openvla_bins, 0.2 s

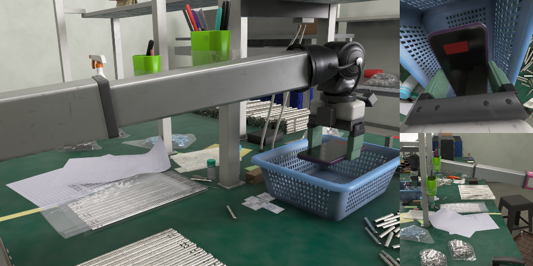R 283 32 745, 2 96 27, 63 19 -75, 78. Camera 338, -2 -96 -26

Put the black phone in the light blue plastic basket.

131 153 136 128 128 128 168
